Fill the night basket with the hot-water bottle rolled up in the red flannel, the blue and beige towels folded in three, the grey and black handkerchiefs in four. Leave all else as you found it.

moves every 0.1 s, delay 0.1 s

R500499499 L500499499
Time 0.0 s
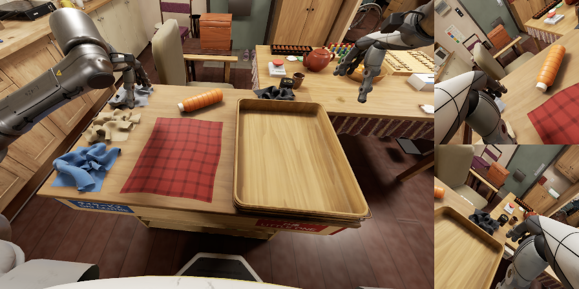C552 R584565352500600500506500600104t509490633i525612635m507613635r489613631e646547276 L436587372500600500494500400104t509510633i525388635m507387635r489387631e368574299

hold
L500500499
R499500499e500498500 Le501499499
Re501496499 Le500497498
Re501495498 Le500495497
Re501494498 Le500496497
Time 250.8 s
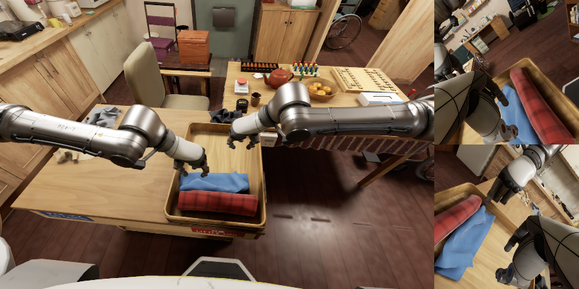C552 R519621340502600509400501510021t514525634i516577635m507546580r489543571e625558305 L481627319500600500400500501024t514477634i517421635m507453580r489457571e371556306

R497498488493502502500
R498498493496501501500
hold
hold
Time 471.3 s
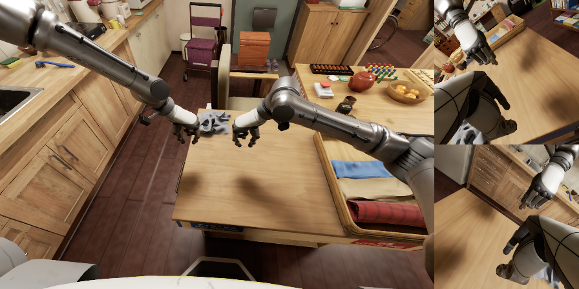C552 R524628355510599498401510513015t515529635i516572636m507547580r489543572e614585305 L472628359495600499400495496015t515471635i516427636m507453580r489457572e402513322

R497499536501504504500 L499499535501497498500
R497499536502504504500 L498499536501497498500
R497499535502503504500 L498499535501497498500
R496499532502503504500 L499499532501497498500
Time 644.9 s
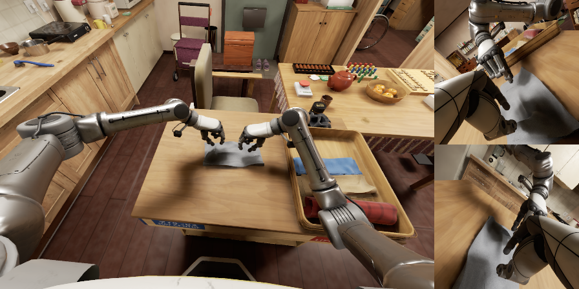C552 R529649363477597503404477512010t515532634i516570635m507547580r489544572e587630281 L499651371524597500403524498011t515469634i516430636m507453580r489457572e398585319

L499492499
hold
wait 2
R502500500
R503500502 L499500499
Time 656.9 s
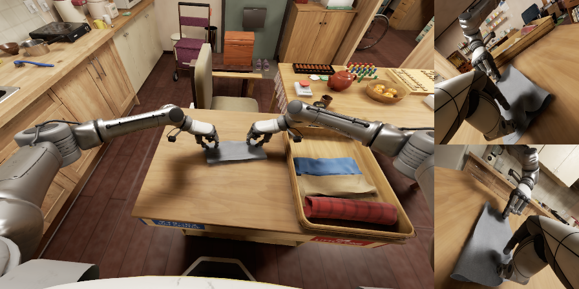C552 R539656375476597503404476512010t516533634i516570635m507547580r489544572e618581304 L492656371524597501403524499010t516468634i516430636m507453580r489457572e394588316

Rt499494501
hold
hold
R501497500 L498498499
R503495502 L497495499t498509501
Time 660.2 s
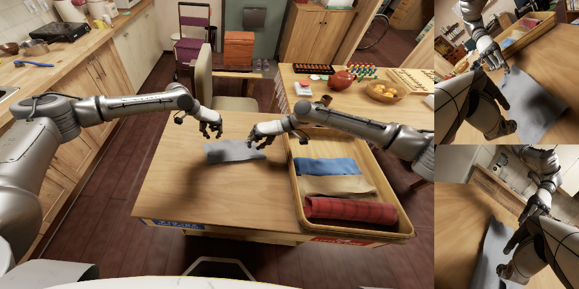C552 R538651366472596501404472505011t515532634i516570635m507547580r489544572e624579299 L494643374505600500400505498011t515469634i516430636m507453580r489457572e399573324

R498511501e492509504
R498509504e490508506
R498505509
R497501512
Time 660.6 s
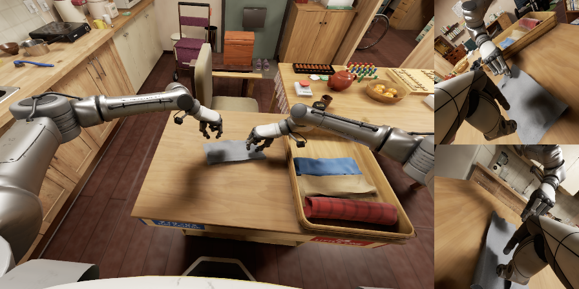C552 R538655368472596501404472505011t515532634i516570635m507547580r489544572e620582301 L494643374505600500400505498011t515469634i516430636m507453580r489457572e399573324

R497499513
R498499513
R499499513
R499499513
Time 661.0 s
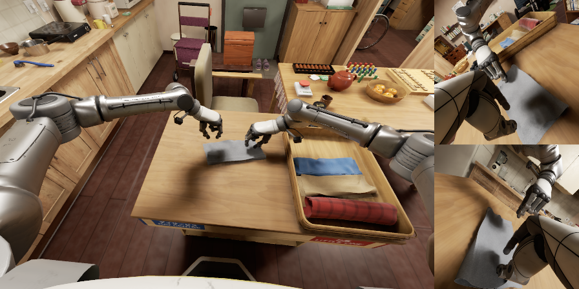C552 R537655374472596501404472505011t515532634i516570635m507547580r489544572e616583304 L494643374505600500400505498011t515469634i516430636m507453580r489457572e399573324

R499499513
R500499514
R501499514
R502499513
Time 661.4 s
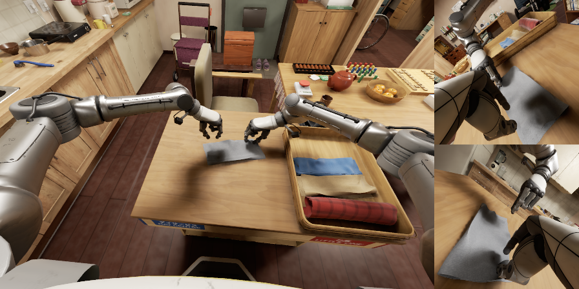C552 R537655380472596501404472505011t515532634i516570635m507547580r489544572e611584307 L494643374505600500400505498011t515469634i516430636m507453580r489457572e399573324

R501498513
R501497513e484498511
R501495511
R502492509
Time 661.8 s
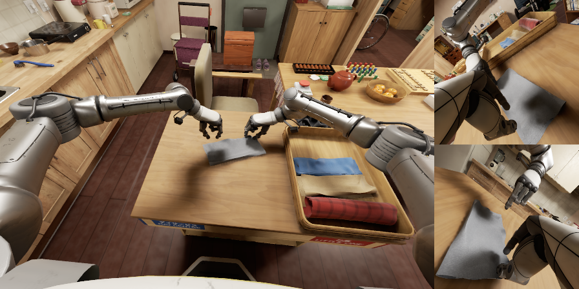C552 R538654386472596501404472505011t515532634i516570635m507547580r489544572e606584311 L494643374505600500400505498011t515469634i516430636m507453580r489457572e399573324

R502488506
R502486503
R502486500500500499500
R501485498500500498500
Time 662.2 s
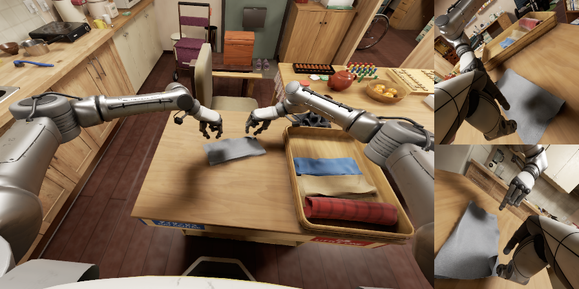C552 R539649388473596501404473505011t515532634i516570635m507547580r489544572e606581312 L494643374505600500400505498011t515469634i516430636m507453580r489457572e399573324

R502485495500499496500
R502486493500499494500
R501488491500499493500
R501489490499498493500e502484504
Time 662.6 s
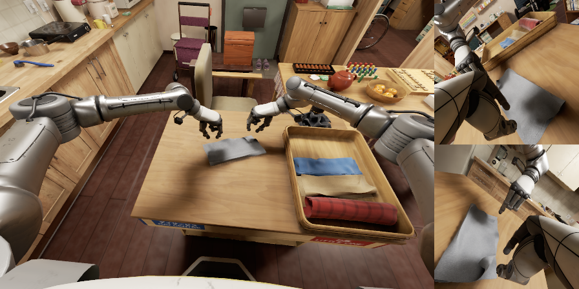C552 R540644386481598501402481504011t515532634i516570635m507547580r489544572e610575312 L494643374505600500400505498011t515469634i516430636m507453580r489457572e399573324

R501490491499498494500
R501493492500499495500
R500495493500500497500
R501496495500500498500
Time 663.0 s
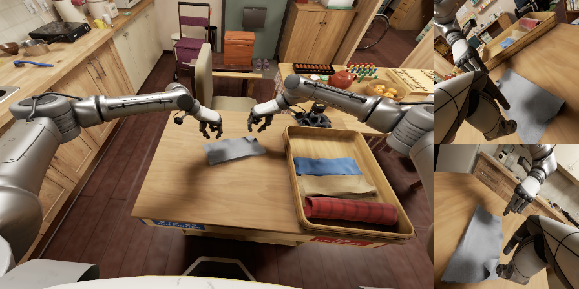C552 R541641383488599500401488502011t515532634i516570635m507547580r489544572e612570312 L494643374505600500400505498011t515469634i516430636m507453580r489457572e399573324

hold
R500499498500499499500
R499499499
R499498499500500500500
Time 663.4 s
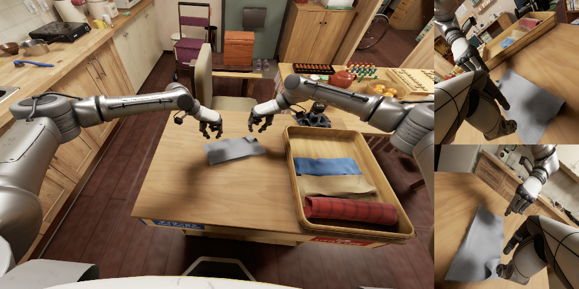C552 R541641383490599500401490502011t515532634i516570635m507547580r489544572e612569312 L494643374505600500400505498011t515469634i516430636m507453580r489457572e399573324

R499498498t500497500i500502500 Lt500502500i500498500
R499499494t499494500i500506500 L501499499t499505500i500495500
R499499490501499499500t499491500i500509500 L503499500500499501500t499508500i500492500
R498499487t499492500i500508500 L505499501500497501500t499508500i500491500
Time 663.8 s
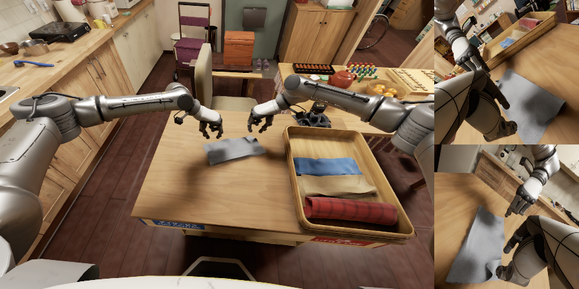C552 R541641381490599500401490501019t514526634i517576635m507547580r489544572e614569311 L494643374505600500400505498018t515474634i516425636m507453580r489457572e400573324

R498499484502499498500 L506499502500496501500
R496500480502498498500 L508499503500496501500
R494500477502497498500e507494496 L509499504501496501500
R492500477502496498500 L511499504501495501500t500501500
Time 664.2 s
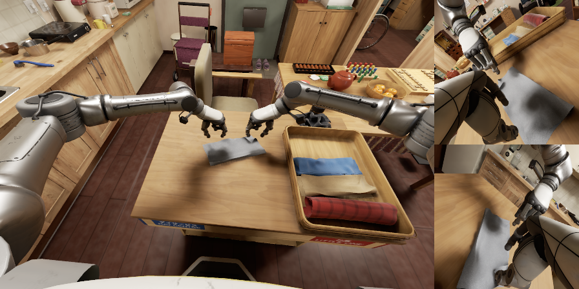C552 R539641373493600503400493498026t514521634i517580635m507547580r489544572e618566308 L498643376503600500400503492026t514479634i516419636m507453580r489457572e402573325

R490499478502495498500 L512500504500495501500
R488500479502495498500 L513501505500494501500
R486501480502494498500 L514501506500493501500
R484504483502493499500 L515502506501493500500
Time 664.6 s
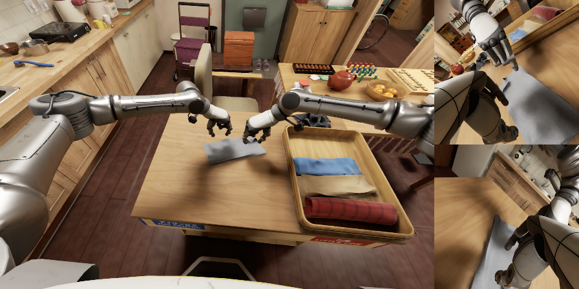C552 R534641365495600506401496490026t514521634i517580635m507547580r489544572e620565307 L503644379501600500401501483027t514479634i516419636m507453580r489457572e408574327

R482507487501493499500 L515504507501493500500
R481509491501493499500 L513506506500494500500e516505504
R482509493501494499500 L511507504500496500500e514504503
R485508495501495500500 L508506503501497500500e511505502
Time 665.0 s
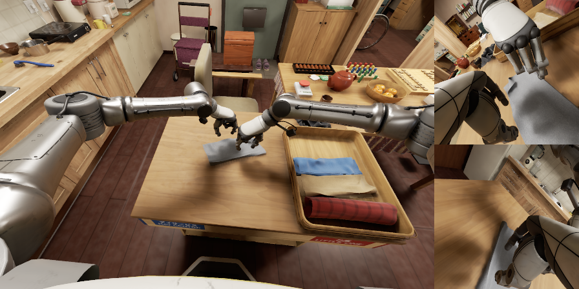C552 R527645360496600507402498480026t514521634i517580635m507547580r489544572e615568310 L509646382501600500403501474027t514479634i516419636m507453580r489457572e413576329

R488507497501496500500 L507505501501497499500e509506501
R490505498500497500500 L505504501
R493503499500498500500 L502503500500499500500
L501501499
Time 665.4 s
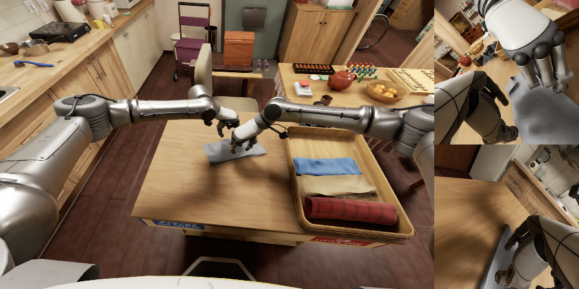C552 R523648360496600508403498475026t514521634i517580635m507547580r489544572e612570312 L512649383502600500404502472027t514479634i516419636m507453580r489457572e416577329

R499500499
hold
hold
R500501499 L499500499
R500503499 L499502499501501500500
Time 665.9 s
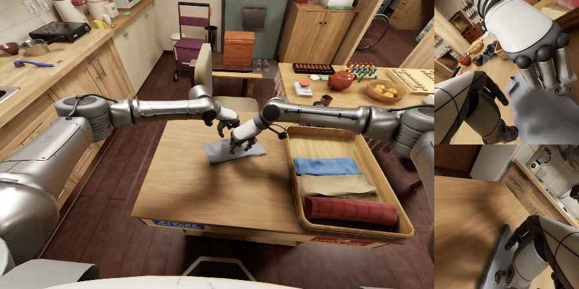C552 R522649360496600508403498475026t514521634i517580635m507547580r489544572e612571312 L512649383502600500404501471027t514479634i516419636m507453580r489457572e416578329

R499505499 L500505498501502500500
R499506499 L500506498500502500500
R500507499501499500500e495503503 L499507498500502500500
R500508499 L499508498500503500500
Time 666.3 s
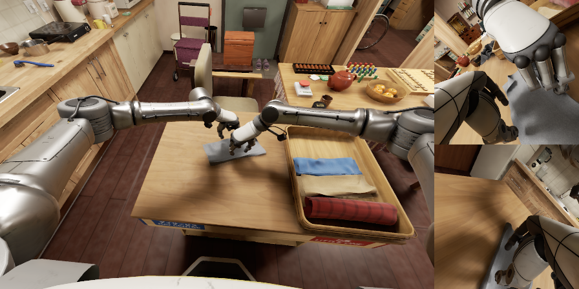C552 R522652360496600508403498475026t514521634i517580635m507547580r489544572e611572312 L512652383501600500403502474027t514479634i516419636m507453580r489457572e417579329

R499508499 L499509497500503500500
R499509499500500499500 L499508498501503500500
R499508499 L499507498501503500500
R500506499 L499505498
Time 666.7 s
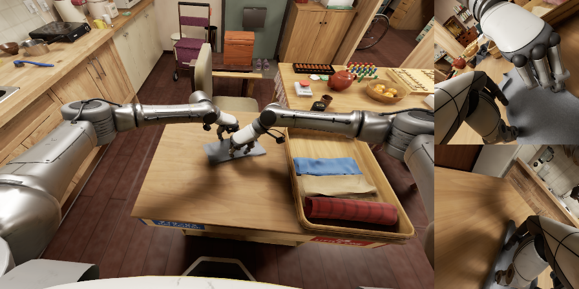C552 R522655360496600508403498474026t514521634i517580635m507547580r489544572e609574312 L511656383501600501402502479027t514479634i516419636m507453580r489457572e418581329

R500504498 L499503498500502500500
R500502498 L500502498
L500501498
Ri499501500
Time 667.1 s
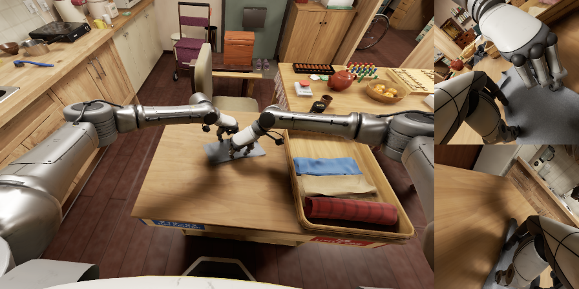C552 R522657360496600508403499474027t514521634i517580635m507547580r489544572e609575312 L511657382502600501402502481027t514479634i516419636m507453580r489457572e418582329

R499500499
hold
hold
R500500499t500503500i500498500 Lt501498500i500502500
Rt501505500i500496500 L500500499t501495500i500505500
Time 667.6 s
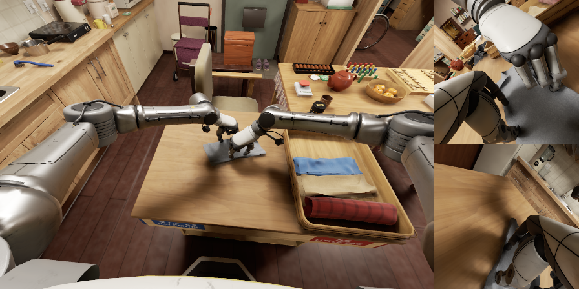C552 R522657360496600508403499474027t514521634i516580635m507547580r489544572e609575312 L511657382502600501402502481026t514479634i516419636m507453580r489457572e418582329

R500501499t501505500i500496500 L500501499i500505500
Rt501505500i500496500 L499502499t501495500i500506500
R499502499t501505500i500496500 Lt501496500i500506500
Ri500496500 L499502499t501495500i500506500
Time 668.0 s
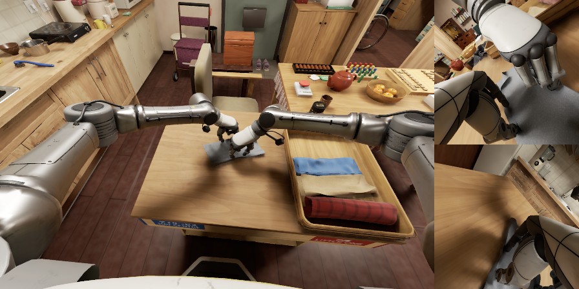C552 R522657360497600509403499474020t514525634i516576635m507547580r489544572e609575313 L511657383502600501402502481019t515474634i516424636m507453580r489457572e418582329

Rt501505500i500496500 Lt501495500i500507500
Rt501505500i500496500 Lt501495500i501507500
Rt501506500i500495500 Lt501495500i501508500
R499503499t501506500i500495500 Lt501496500i501508499
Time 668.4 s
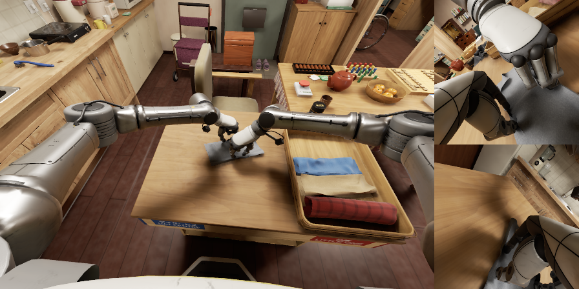C552 R522657361497600509403499474015t515528635i516571635m507547580r489544572e609575313 L512657383502600501402502481010t515468634i516430636m507453580r489457572e418582329

Rt501506500i500495500 Lt501496500i501509499
Rt501507499i500495500 Lt501496500i501508499
R499503498t501507499i500495500 Lt501496500
R499502498t501503499i501494500 L499503499t501495500i501506500
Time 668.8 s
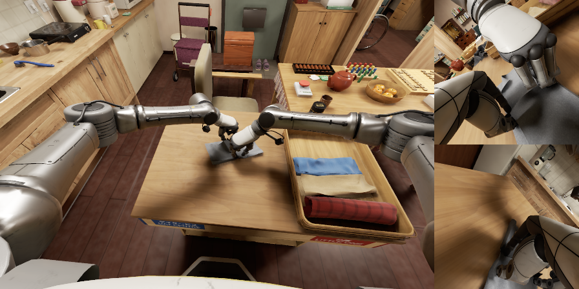C552 R522657361497600509403499474009t515531635i517566636m507547580r489544572e609575313 L512657383502600501402502481002t516464634i517438636m507453580r489457572e418582329

Ri501494500 Lt501495500
Ri501493500 Lt501495500i501506500
R500503499t500501500i501492499 Lt501495500i501507499
Ri501491498 L498503498t501495500i501505499
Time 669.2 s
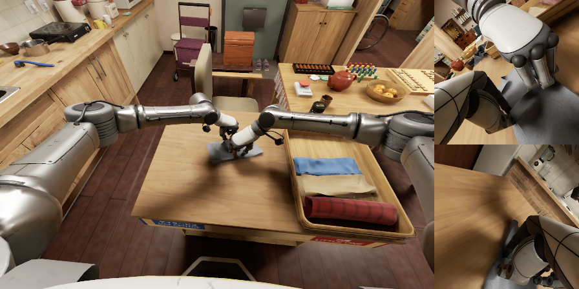C552 R522657360496600508403498474006t515532634i517561637m507547580r489544572e609575313 L512657383502600501402502481000t517459635i518442636m507453580r489457572e419582329

R501502499i501491498 Lt501494499i500502499
Lt501490497i501512496r500500499
Lt503476490i505527488m500500497r500500497
Rt501509498i501493498m500500499r500500499 L499502499t505464481i508538479
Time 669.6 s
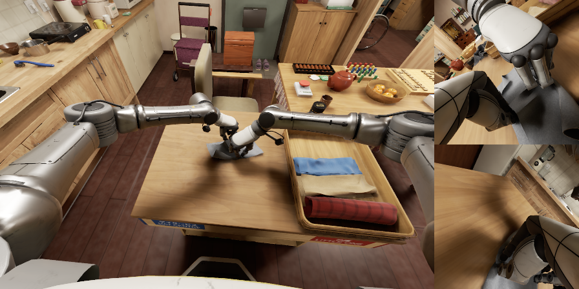C552 R522657360496600508403499474001t516533634i518553635m507547580r489544572e609575313 L512657383502600501402502481000t517458635i518442636m507453579r489457570e418582329

Rt503524492i504479490m500500497r500500497 Lt505461479i509541476m500500496r500500497
Rt505537484i507468480m500500496 Lt505462480m500500497r500500497
R500502499t505538483i508467479r500500497 Lt505462480m500500497r500500497
Rt505537483m500500497r500500497 L499502498t505462480m500500497r500500497
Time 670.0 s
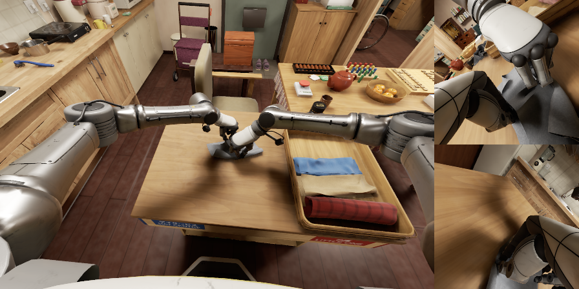C552 R522657360496600508403499474000t516537633i519550634m507547576r489544568e609575313 L511657383502600501402502481000t517457635i518442636m507453574r489457566e419582329

Rt504537483i507466478m500500497r500500497 Lt505462480m500500497r500499497
Rt505537483m500500497r500500497 Lt505462480m500500497r500499497
Rt505537483m500500497r500501497 Lt505462480m500500497r500499497
Rt505537483m500500497r500501497 L500503499t505462480m500499497
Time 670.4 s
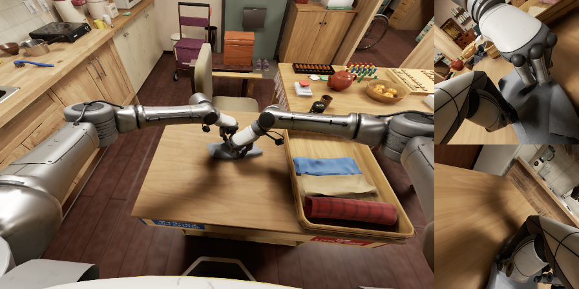C552 R522657360496600508403499474000t517538633i519551634m507547572r489544564e609575313 L511657383502600501402502481000t517457635i518442636m507453570r489455562e418582329

R500501499t505537483m500500497r500501497 Lt505462480r500499498
Rt505537483m500500497 Lt505462480m500499499r500498499
R500502499t505537482m500501498r500501498 Lt505462480m500499499
Rt505537482m500501498 L499502498t505462480
Rt504537482i507464477m500501499r500501499 Lt505462480
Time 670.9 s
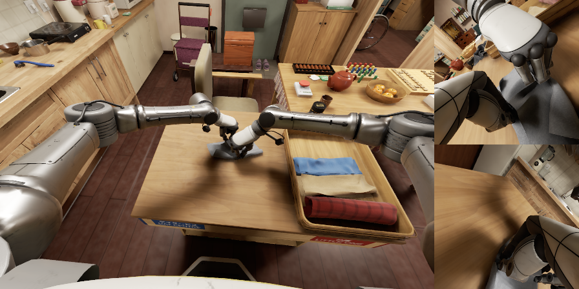C552 R522657361496600508403499474000t517539634i519551634m507548568r489546561e609575313 L511657383502600501402502481000t517457635i518442636m507451568r489453561e418582329

Rt504537482 Lt505462480
Rt504537482 Lt505462480
Rt505537482 Lt505462480
R500501499t505537482 Lt505462480
Rt505537482 Lt505462480
Rt505537482 Lt505462480
Rt505537482 Lt505462480
Rt505537482 Lt505462480
R499502499t505537482 Lt505462480
Rt505537482 Lt505462480
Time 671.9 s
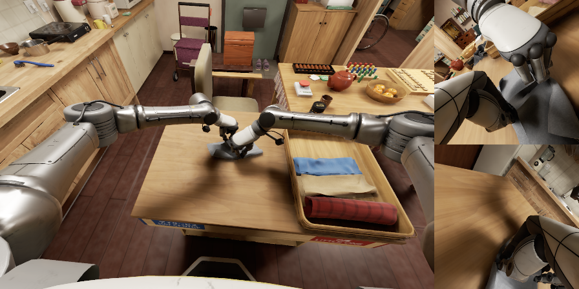C552 R522657360496600508403499474000t517539634i519551634m507549568r489546560e609575312 L511657383502600501402502481000t517457635i518442636m507451568r489453561e418582329

Rt505537482 Lt505462480
Rt505537482 L500503499t505462480
Rt505537482 Lt505462480
Rt505537482 Lt505462480
R500501499t505537482 Lt505462480
R500500499t505537482 L499501499t505462480
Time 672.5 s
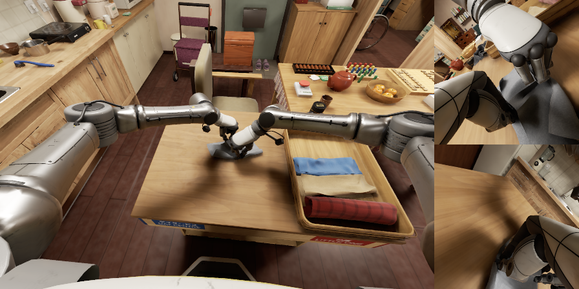C552 R522657361496600508403499474000t517539634i519551634m507549568r489546560e609575313 L511657383502600501402502481000t517457635i518442636m507451568r489453561e419582329

R500499499t505537482 L499500499t505462480
R499497499t505537482 L500497499t505462480
R499494499t505537482 L499495498t505462480
R499492499t505537482 L499492498t505462480
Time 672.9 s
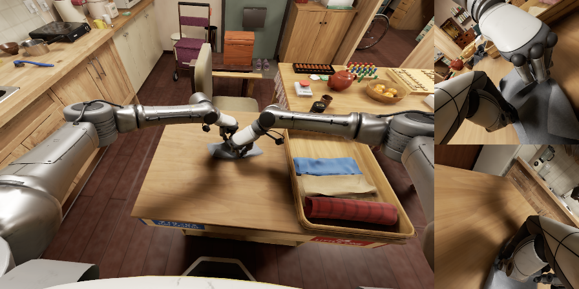C552 R522656360496600508403499474000t517539634i519551634m507549568r489546560e609574312 L511656382501600501402502481000t517457635i518442636m507451568r489453561e418581328

R499492498500500499500t505537482 L500491499500499500500t505462480
R500492499t505537482 L500491499t505462480
R500492499t505537482 L499491499499500501500t505462480
R499492499t505537482 L499492499t505462480
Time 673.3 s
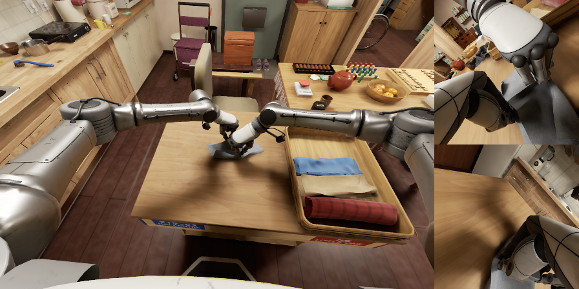C552 R522653360497600508403499474000t517539634i519551634m507549568r489546560e610572312 L511653382501600500402501480000t517457635i518442636m507451568r489453561e417579329

R499492499t505537482 L500492499t505462480
R499493499t505537482 L500493499500499500500t505462480
R499494499t505537482 L500494499t505462480
R499496499t505537482 L500495499t505462480
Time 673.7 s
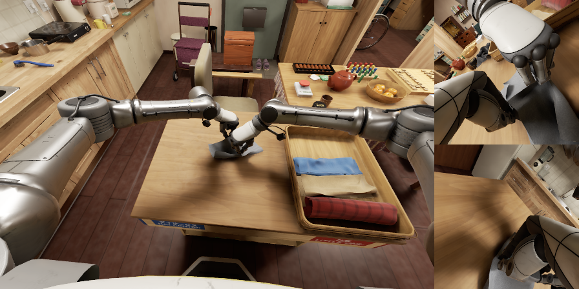C552 R522650360497600508403499474000t517539634i519551634m507549568r489546560e610571312 L511650383500600500402500479000t517457635i518442636m507451568r489453561e417578329

R499497499500500499500t505537482 Lt505462480
Rt505537482 L499498498t505462480
Rt505537482 Lt505462480
R500499499t505537482 Lt505462480
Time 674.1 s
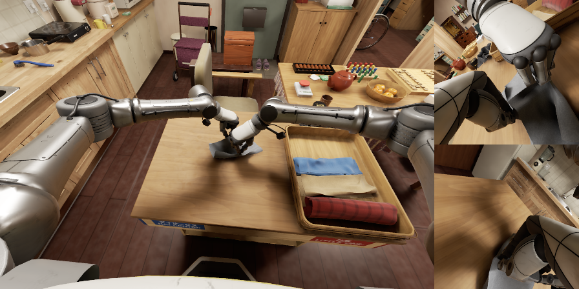C552 R522649360498600508403500474000t517539634i519551634m507549568r489546560e610570313 L511649382501600500402500479000t517457635i518442636m507451568r489453561e417577329

Rt505537482 L500499499t505462480
Rt505537482 Lt505462480
Rt505537482 Lt505462480
Rt505537482 Lt505462480
R500496499t505537482 L500496499t505462480
R500493499t505537482 L500492499500499500500t505462480
R499489499t505537482 L500489498t505462480
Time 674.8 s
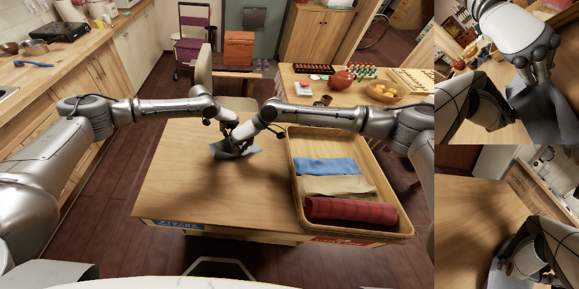C552 R522648360498600508403500474000t517539634i519551634m507549568r489546560e611570313 L511648383501600500402501479000t517457635i518442636m507451568r489453561e416577329

R499487498t505537482 L499487498500499501500t505462480
R500484498500501500500t505537482 L499484499500498501500t505462480
R500482499t505537482e502488501 L500482499t505462480
R499482499t505537482 L500482500t505462480
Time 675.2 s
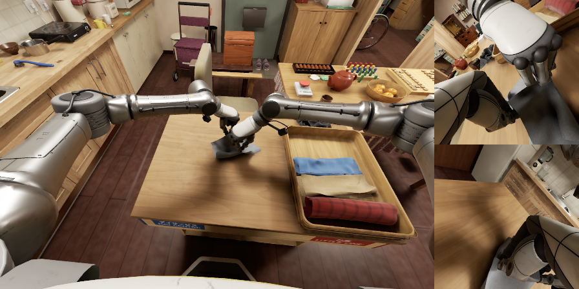C552 R522643360498600508403500475000t517539634i519551634m507549568r489546560e612565313 L511643382500600500403500477000t517457635i518442636m507451568r489453561e415573330

R499482499500501500500t505537482 L500482500t505462480
R500482499t505537482 L500482499t505462480
R500482499500501500500t505537482 L501481499t505462480
R499482498500502500500t505537482 L501481500500501500500t505462480e502487503
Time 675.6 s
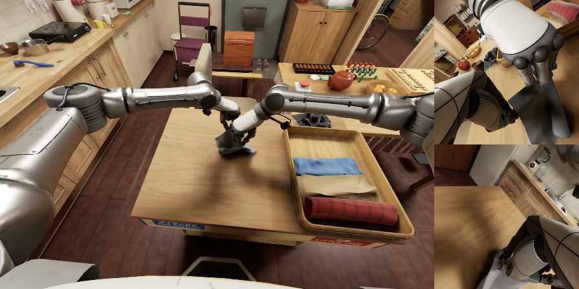C552 R522635360498600508403500476000t517539634i519551634m507549568r489546560e613561312 L511635383500600500403500477000t517457635i518442636m507451568r489453561e414569331

R500481499500502500500t505537482 L502481500t505462480
R500481499500502500500t505537482 L503481500500502500500t505462480
R500482499500503500500t505537482 L504482500500503500500t505462480
R500483499500503500500t505537482 L505482501500504500500t505462480
